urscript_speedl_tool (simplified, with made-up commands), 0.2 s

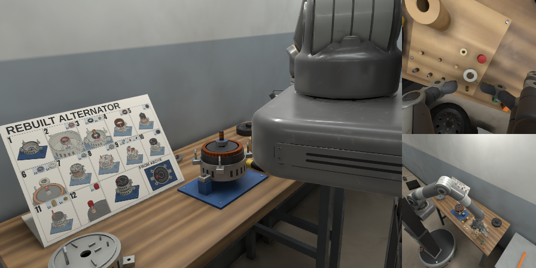R 327 371 1051, -1 100 -1, 41 1 91, 45, tips 0 -35 158, 30 123 159, 0 33 160, -30 122 160. Base. Camera 433, -2 31 95, 100 7 0

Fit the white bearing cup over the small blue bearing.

speedl(in_tool([-0.006, 0.018, 0.072, 0.00, 0.00, -0.04]), a=5)
rq_move(180)
set_thumb([0.000, 0.000, 0.000])
set_index([0.000, 0.000, 0.000])
set_middle([0.000, 0.000, 0.000])
set_ring([0.000, 0.000, 0.000])
set_base([0.000, 0.000, 0.00])
